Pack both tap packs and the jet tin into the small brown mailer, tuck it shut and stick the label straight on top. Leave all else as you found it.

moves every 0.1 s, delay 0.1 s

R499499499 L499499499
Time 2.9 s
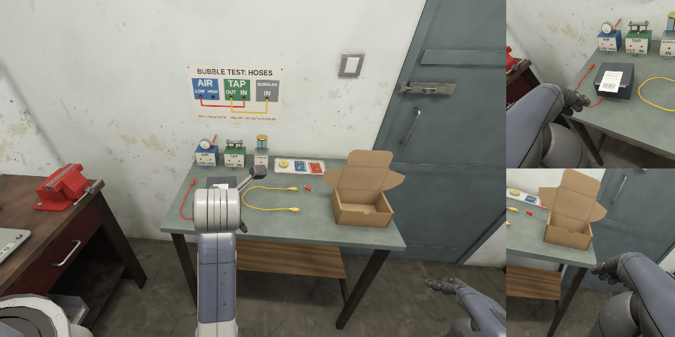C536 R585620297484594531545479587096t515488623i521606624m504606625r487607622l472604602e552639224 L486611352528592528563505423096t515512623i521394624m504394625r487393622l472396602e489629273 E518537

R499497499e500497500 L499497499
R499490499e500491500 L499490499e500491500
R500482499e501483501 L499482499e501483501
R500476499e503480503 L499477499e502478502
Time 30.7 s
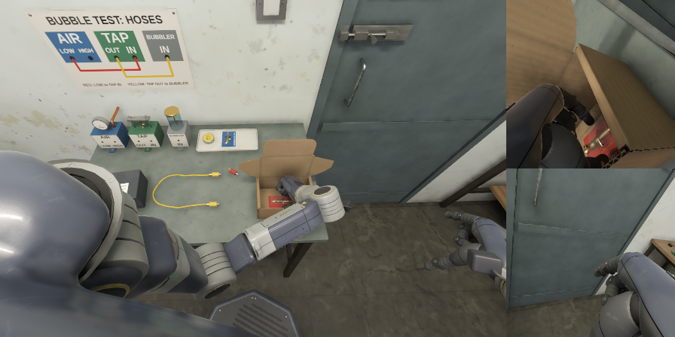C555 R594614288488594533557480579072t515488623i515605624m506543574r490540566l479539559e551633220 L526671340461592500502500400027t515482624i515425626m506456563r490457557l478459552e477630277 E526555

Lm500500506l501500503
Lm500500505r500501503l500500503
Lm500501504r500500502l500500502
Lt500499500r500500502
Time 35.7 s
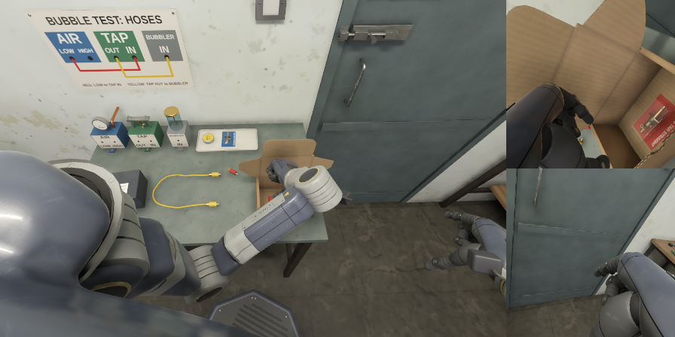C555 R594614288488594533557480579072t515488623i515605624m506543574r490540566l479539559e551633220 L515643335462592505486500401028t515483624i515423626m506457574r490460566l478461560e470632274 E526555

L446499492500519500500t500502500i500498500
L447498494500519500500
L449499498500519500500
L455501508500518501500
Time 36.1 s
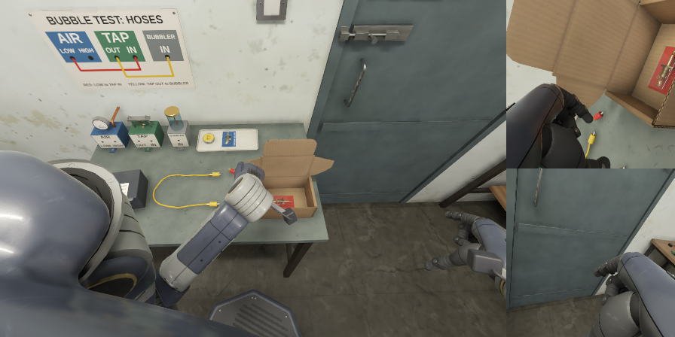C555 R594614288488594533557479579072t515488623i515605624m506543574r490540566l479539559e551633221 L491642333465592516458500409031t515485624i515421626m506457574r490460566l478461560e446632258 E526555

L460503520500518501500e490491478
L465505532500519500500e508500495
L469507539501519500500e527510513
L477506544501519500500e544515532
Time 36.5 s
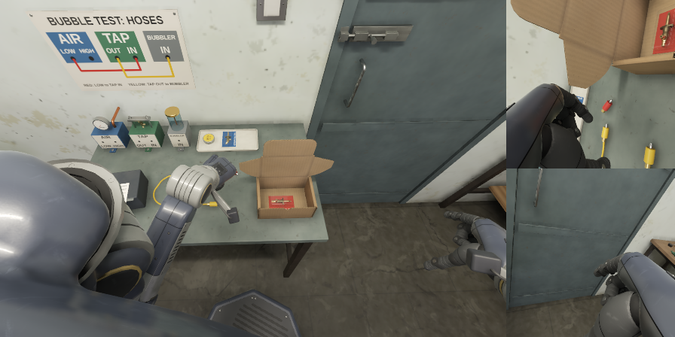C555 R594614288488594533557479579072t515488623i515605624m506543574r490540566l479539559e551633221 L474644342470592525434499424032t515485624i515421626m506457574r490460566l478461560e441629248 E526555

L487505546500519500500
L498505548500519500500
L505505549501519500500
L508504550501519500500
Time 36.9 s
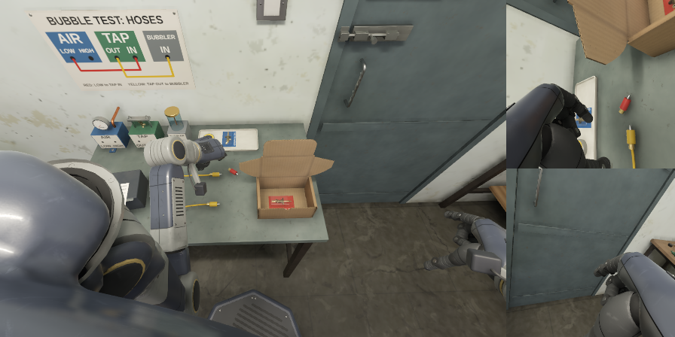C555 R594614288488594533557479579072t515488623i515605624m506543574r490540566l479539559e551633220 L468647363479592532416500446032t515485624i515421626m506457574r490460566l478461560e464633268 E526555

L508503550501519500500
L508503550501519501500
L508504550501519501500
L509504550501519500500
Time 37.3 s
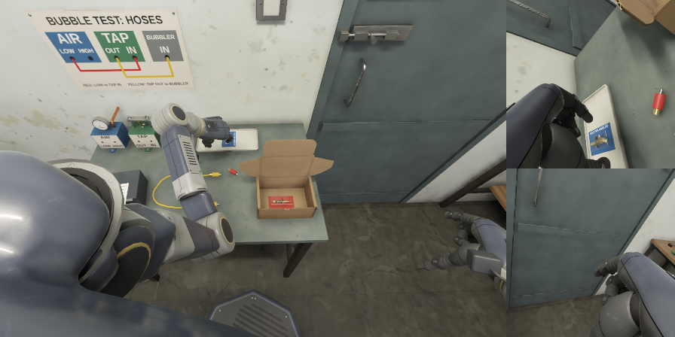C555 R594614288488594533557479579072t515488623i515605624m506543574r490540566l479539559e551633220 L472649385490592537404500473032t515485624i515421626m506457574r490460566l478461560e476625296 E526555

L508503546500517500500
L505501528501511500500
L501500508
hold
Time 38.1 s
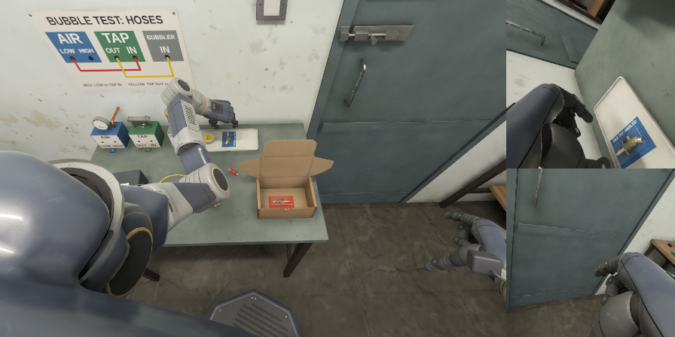C555 R594614287488594533557479579072t515488623i515605624m506543574r490540566l479539559e551633220 L475650405499592539400501497032t515485624i515421626m506457574r490460566l478461560e473613317 E526555

hold
hold
hold
hold
hold
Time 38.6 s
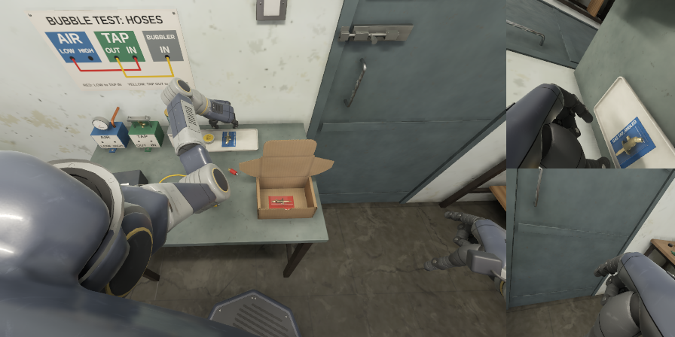C555 R594614287488594533557479579072t515488623i515605624m506543574r490540566l479539559e551633220 L476651404499592539400500497032t515485624i515421626m506457574r490460566l478461560e473613316 E526555

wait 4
L499518506
L498536513
L498538513
L498532509500501500500
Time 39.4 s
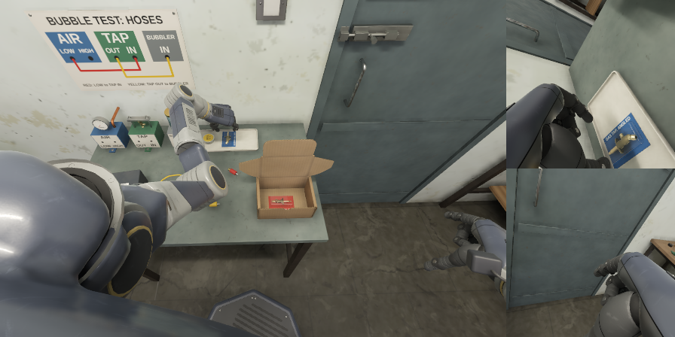C555 R594614287488594533557479579072t515488623i515605624m506543574r490540566l479539559e551633220 L475659408499592539400501497032t515485624i515421626m506457574r490460566l478461560e471612318 E526555

L499525504
L500518500
L500509498
L500502498
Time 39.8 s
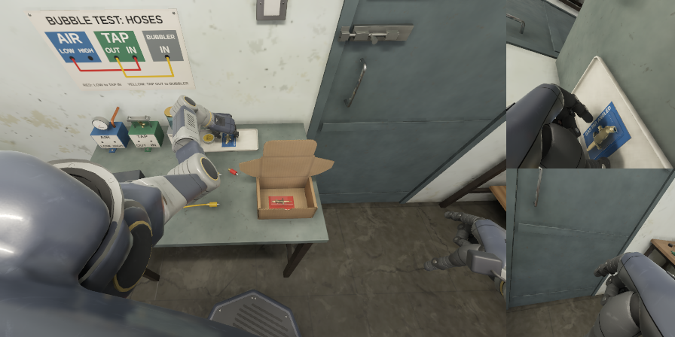C555 R594614287488594533557479579072t515488623i515605624m506543574r490540566l479539559e551633220 L475671410500592539400501498032t515485624i515421626m506457574r490460566l478461560e467610321 E526555

hold
hold
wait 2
L501499499
hold
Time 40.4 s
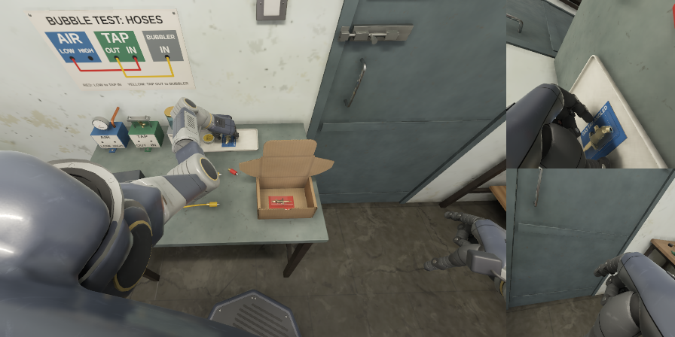C555 R594614287488594533557480579072t515488623i515605624m506543574r490540566l479539559e551633220 L475672410500592539400501498032t515485624i515421626m506457574r490460566l478461560e467610321 E526555

hold
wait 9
Lt500494500i500505500
hold
Li500506500
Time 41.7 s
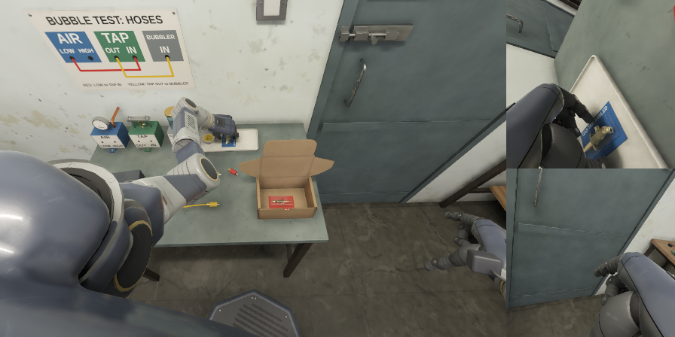C555 R594614287488594533557479579072t515488623i515605624m506543574r490540566l479539559e551633220 L475672410500592539400501498028t515483625i515423626m506457574r490460566l478461560e467610321 E526555

Lt500496500i500506500
Lt500496500i500506500
Lt500496500i500506500
Lt500498499i500504499
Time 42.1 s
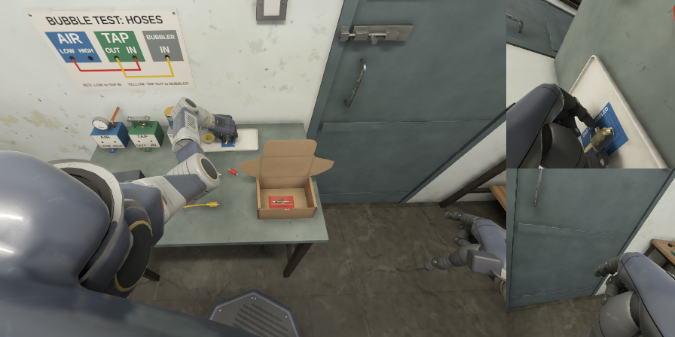C555 R594614287488594533557479579072t515488623i515605624m506543574r490540566l479539559e551633220 L475672410500592539400501498021t515478625i515429626m506457574r490460566l478461560e467610321 E526555

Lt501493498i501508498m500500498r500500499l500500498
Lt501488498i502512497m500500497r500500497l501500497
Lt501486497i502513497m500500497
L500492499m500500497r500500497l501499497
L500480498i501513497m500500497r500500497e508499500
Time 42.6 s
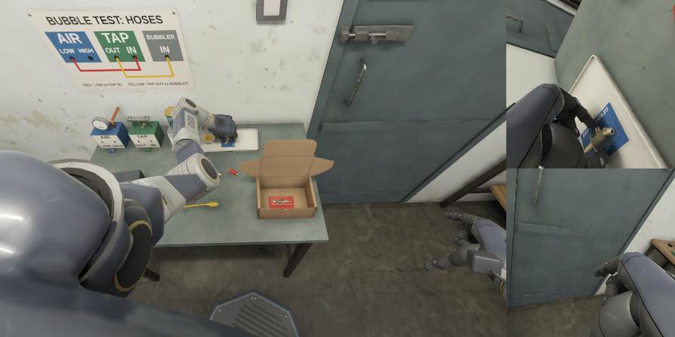C555 R594614287488594533557480579072t515488623i515605624m506543574r490540566l479539559e551633220 L475671410500592539400501498019t515478624i516431625m506456571r490460563l479461557e467610321 E526555

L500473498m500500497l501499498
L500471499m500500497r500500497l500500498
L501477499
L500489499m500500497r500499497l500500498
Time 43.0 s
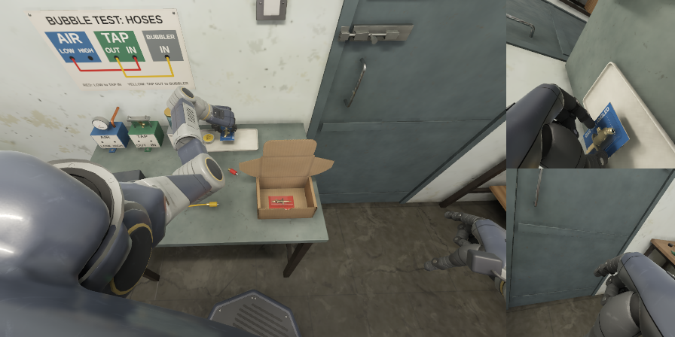C555 R594614287488594533557480579072t515488623i515605624m506543574r490540566l479539559e551633220 L475660410500592539400500498018t515477624i515431625m507456567r490460560l479460554e470610321 E526555

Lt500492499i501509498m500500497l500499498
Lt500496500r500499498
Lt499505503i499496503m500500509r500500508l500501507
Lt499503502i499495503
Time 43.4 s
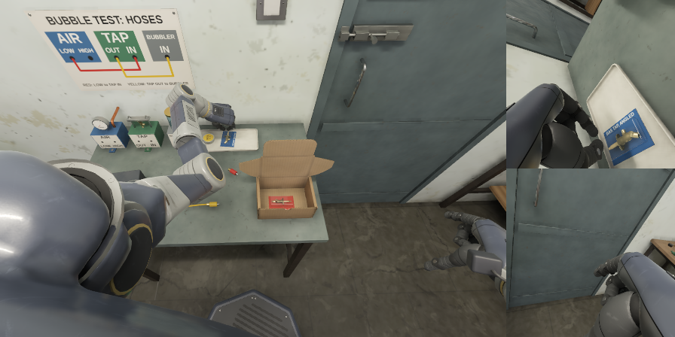C555 R594614287488594533557479579072t515488623i515605624m506543574r490540566l479539559e551633220 L475659410500592539400501498000t516464622i517445622m507457564r490459558l478459552e470610321 E526555

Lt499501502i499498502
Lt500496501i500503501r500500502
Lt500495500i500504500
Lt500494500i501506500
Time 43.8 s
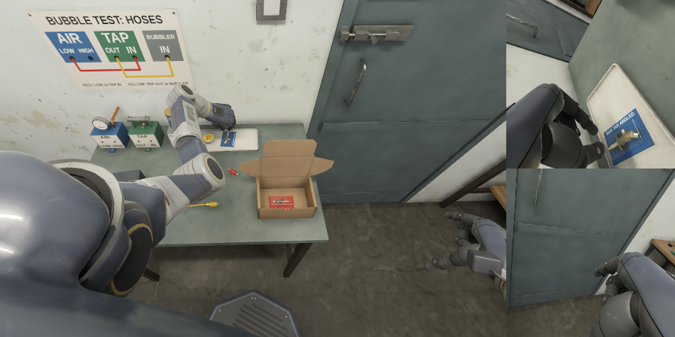C555 R594614287488594533557479579072t515488623i515605624m506543574r490540566l479539559e551633220 L475659410500592539400501498001t515465625i516442626m507456574r490460566l478461560e470610321 E526555

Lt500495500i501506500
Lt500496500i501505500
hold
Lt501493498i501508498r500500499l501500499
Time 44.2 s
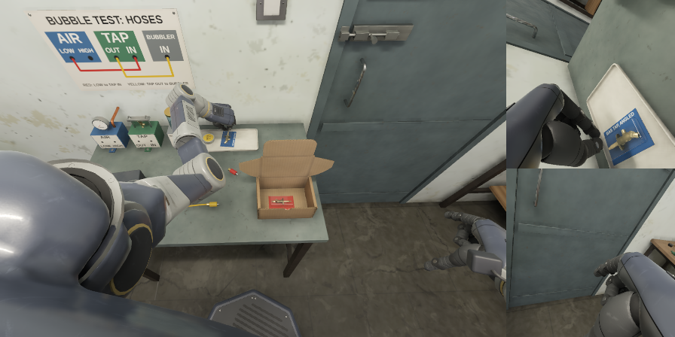C555 R594614287488594533557479579072t515488623i515605624m506543574r490540566l479539559e551633220 L475659410500592539400501498000t515460625i517447626m507456574r490460566l478461560e470610321 E526555

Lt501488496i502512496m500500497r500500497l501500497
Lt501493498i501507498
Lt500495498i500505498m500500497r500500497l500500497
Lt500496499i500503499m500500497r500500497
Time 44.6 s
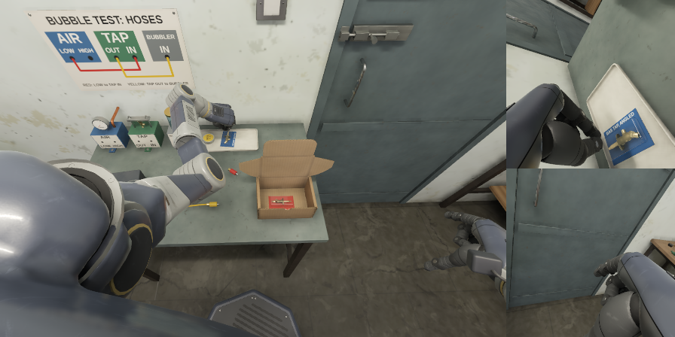C555 R594614287488594533557479579072t515488623i515605624m506543574r490540566l479539559e551633220 L475659410500592539400501498000t515460625i517450625m507456571r490460563l479461557e470610321 E526555

Lt500496499i500501500m500500498r500499499l500499499
L500500499t500497499i500498500m499500500l500499500
L500502499500501500500t500498499i500498500m500500503r500500502l500500502
L500503499500502500500t501507499i499489501m500500505r500501503
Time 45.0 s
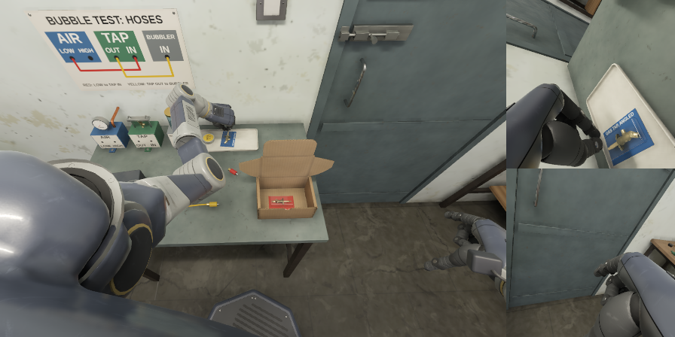C555 R594614287488594533557479579072t515488623i515605624m506543574r490540566l479539559e551633220 L475659410500592539400501498000t514460625i517448626m506456570r490459562l479460556e470610321 E526555

L499503499500502500500t501503500i500496500r500501503
L499503499t500509500i499491500l500500502
L500503499500501500500t500503500i500498499r500500502
L500503499500502500500t500508500i499492500
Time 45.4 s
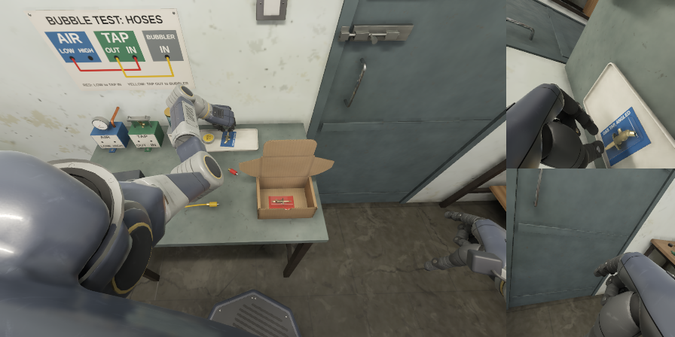C555 R594614287488594533557479579072t515488623i515605624m506543574r490540566l479539559e551633220 L475661410501592539400500500003t515466624i516440626m506456574r490460565l478461558e469609322 E526555

L500503499t500502500i499497500
L500504499500502500500t500507500i499492500
L500503499t500502500i499498500
L499502500501501500500t500508500i499493500
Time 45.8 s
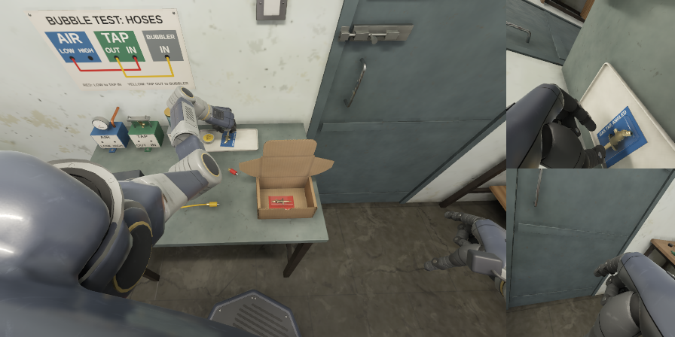C555 R594614287488594533557479579072t515488623i515605624m506543574r490540566l479539559e551633220 L475663410502592539400500503012t515472624i515433625m506456574r490460566l478461559e468608322 E526555

L499503500501502500500t500503500i500498500
L500503499t500507500i500493500
L500503499500501500500t500502500i500498500
L500503499500502500500t500507500i500493500
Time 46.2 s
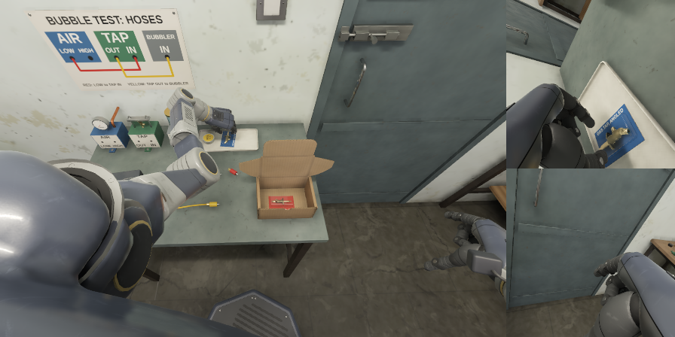C555 R594614287488594533557479579072t515488623i515605624m506543574r490540566l479539559e551633220 L475665411502592539400500505021t515478624i515428626m506456574r490460566l478461559e467608323 E526555

L500503499t500502500i500498500
L500505499500501501500t500506500i500494500
L500507499
L500511499500501500500
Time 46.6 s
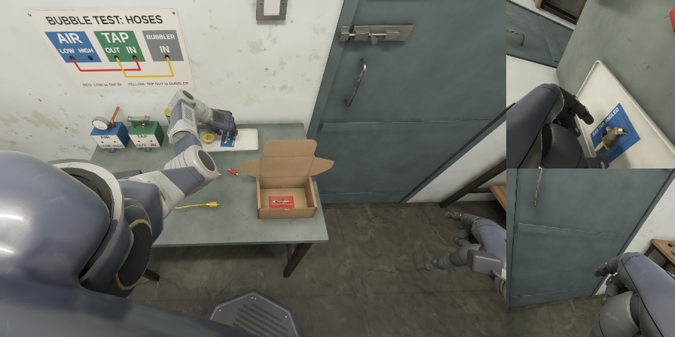C555 R594614287488594533557479579072t515488623i515605624m506543574r490540566l479539559e551633220 L475667411503592539400500507027t515482624i515424626m506456574r490460566l478461559e466607324 E526555

L500514498
L500510499
L500503499
hold
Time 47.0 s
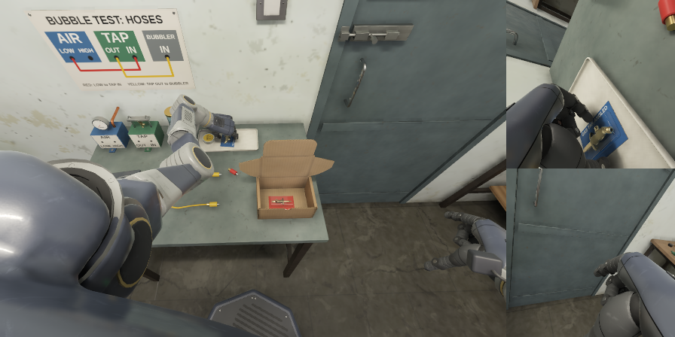C555 R594614287488594533557479579072t515488623i515605624m506543574r490540566l479539559e551633220 L475672411503592539400500508032t514485624i515421626m506456574r490460566l478461559e464606325 E526555

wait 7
Li500501499
hold
hold
Li500499500
Lt500497501i500502501
Lt500495500i500504501
Li500505500
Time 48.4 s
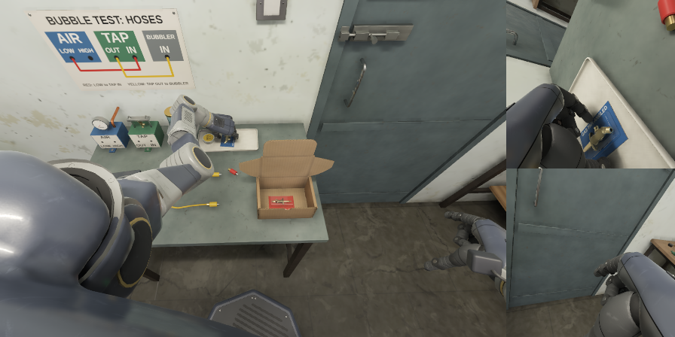C555 R594614287488594533557479579072t515488623i515605624m506543574r490540566l479539559e551633220 L475672411503592539400500508030t514484625i515422625m506456574r490460566l478461559e464606325 E526555

Lt500495500i500505500
Lt500496500i500506500
Lt501500500i501500500
Lt501496499i501505499r500500499
Lt501491498i501509498m500500497r500500497l501500498
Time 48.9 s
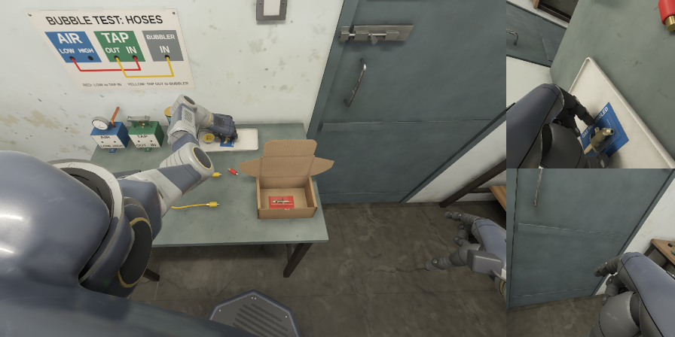C555 R594614287488594533557479579072t515488623i515605624m506543574r490540566l479539559e551633220 L475672411503592539400500508025t515481625i515425626m506456574r490460566l478461559e464606325 E526555

Lt501487498i501513498
L500490499t501490498i501512498m500500497r500500497l501500497
L500478499t501494499i501508499m500500497r500500497
L500471499t500496500i501507499m500500497r500500497l500500498
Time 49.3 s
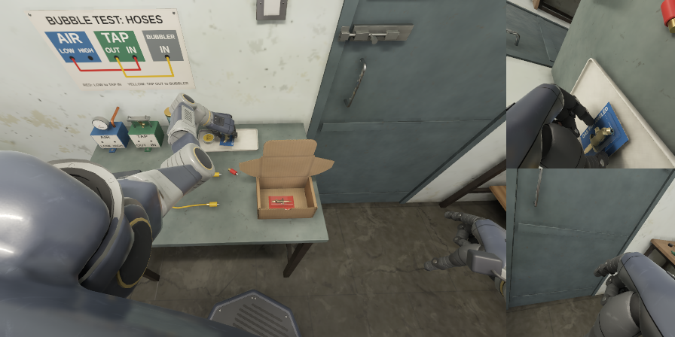C555 R594614287488594533557480579072t515488623i515605624m506543574r490540566l479539559e551633220 L475669411503592539400500508023t515479624i515426626m506456571r491460563l479460556e464606325 E526555

L500471498m500500497r500500497l500500498
L501480498m500500497r500499498
Lt500494499l500499498
Li501506499l500499499
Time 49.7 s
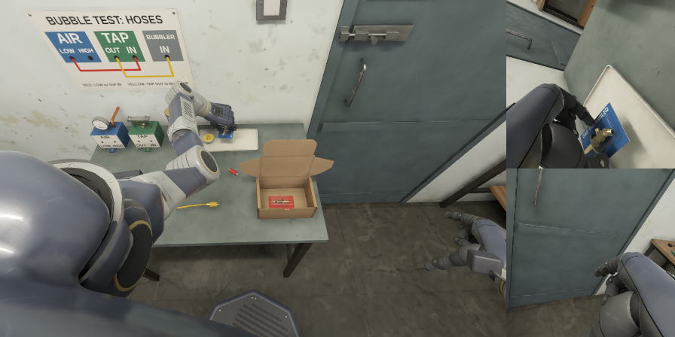C555 R594614287488594533557479579072t515488623i515605624m506543574r490540566l479539559e551633220 L475660411503592539400500508024t515480625i515426626m507456567r491460560l479460554e467607324 E526555

Lr499499499
hold
hold
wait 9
L500494485500494500500
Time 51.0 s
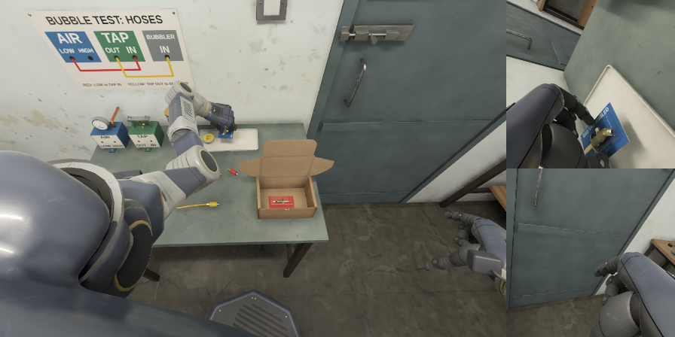C555 R594614287488594533557479579072t515488623i515605624m506543574r490540566l479539559e551633220 L475660411503592539400500508024t515480624i516426626m507456566r490459559l479459553e467607324 E526555

L500489471500489500500
L500487463500487500500t502493499i500507499r500499500
L499485458500484500500t502492499i500509499m500499499r500499499e518528457
L499484454500482500500t502491498i501510498m500499498r500499498l500499499e515527452
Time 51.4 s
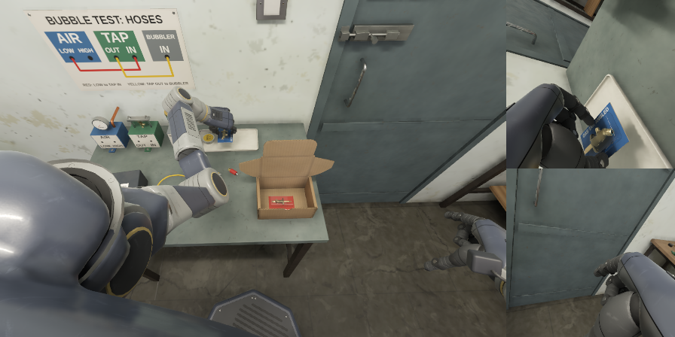C555 R594614287488594533557480579072t515488623i515605624m506543574r490540566l479539559e551633220 L474656401498592539400500495024t515480624i515426626m507456566r490459559l479459553e473617312 E526555

L499484453500482500500t500489498i501511498m500499498l500499498
L499485454499482500500t500488498i501513497m500500498r500499498
L498484454499482500500
L498484453500482500500t501488498i502514497m500500499
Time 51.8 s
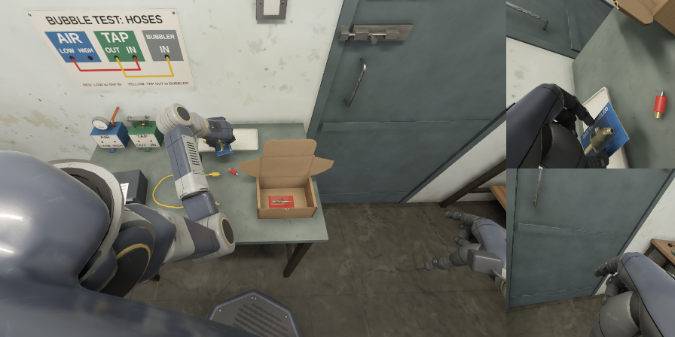C555 R594614287488594533557480579072t515488623i515605624m506543574r490540566l479539559e551633220 L473649381487592537405500468024t515479624i515426626m507455564r490458557l478458552e476628290 E526555

L499484453500482500500
L500484454499482500500i502513497
L505485456499482500500
L511488458500482500500
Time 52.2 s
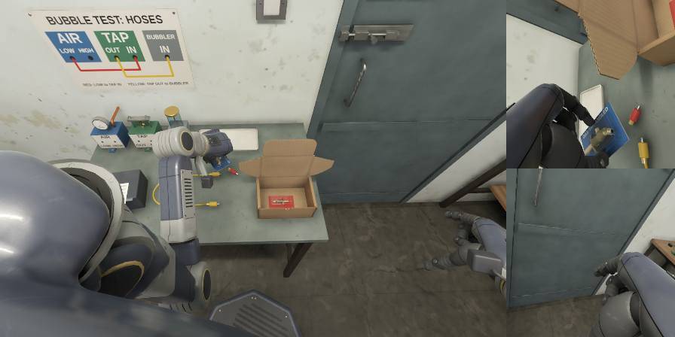C555 R594614288488594533557480579072t515488623i515605624m506543574r490540566l479539559e551633220 L473643363478592533416500446024t515480624i515427626m507455563r490457556l478458551e463633267 E526555

L519491459500482499500
L525493461499482499500
L529494465499481500500
L532496471500481500500
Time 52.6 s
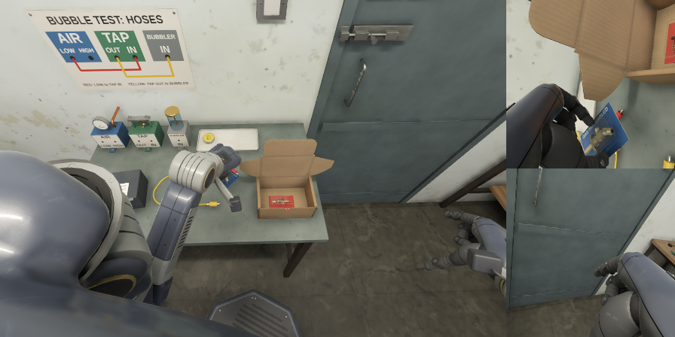C555 R594614288488594533557479579072t515488623i515605624m506543574r490540566l479539559e552633221 L480638342470592525436500423024t515480624i515427625m507455563r490457556l478458551e445631256 E526555

L536500481500481500500
L540504492500482500500
L544506500500482500500
L547507505499482500500
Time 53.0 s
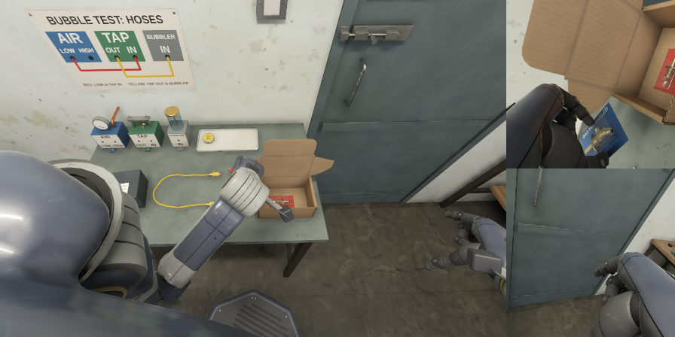C555 R594614288488594533557479579072t515488623i515605624m506543574r490540566l479539559e552633221 L496638333464592516460500408024t515480624i515427625m507455563r490457556l478458551e452633264 E526555

L548508507500482500500
L547508507500482500500
L546508507500482499500
L539507506500485499500t500488498
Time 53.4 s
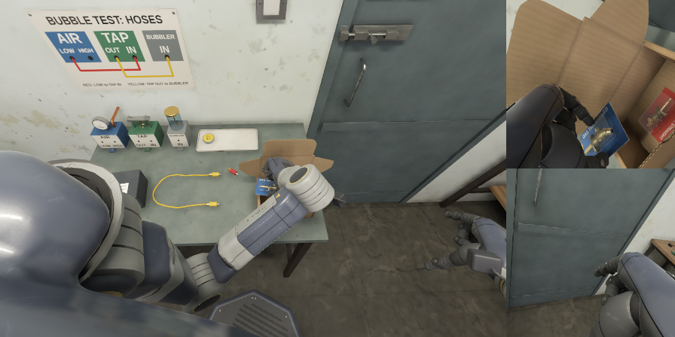C555 R594614288488594533557480579072t515488623i515605624m506543574r490540566l479539559e551633220 L517641336460592505487500401024t515480624i515427625m507455563r490457556l478458551e475631272 E526555

L521504503500492500500
L505501500
Lt500491498i502511498
Lt500495499i501507499
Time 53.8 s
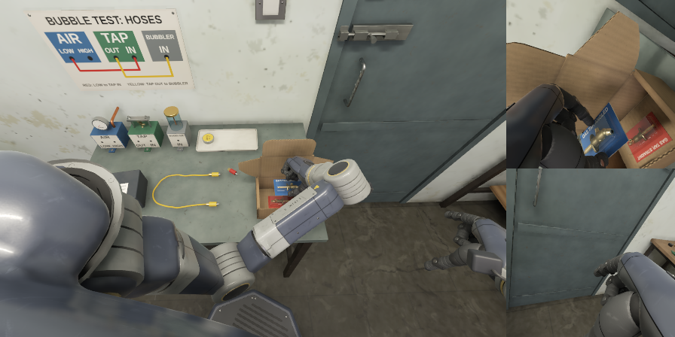C555 R594614288488594533557480579072t515488623i515605624m506543574r490540566l479539559e551633220 L528643337460592499502500400024t514480624i515427625m507455563r490457556l478458551e486627275 E526555

Li501506499m500500501r500500501l500500501
Lt501495500i500504500m500500502
L499501501r500501502l501501501
Li500505499m500501502l501501501
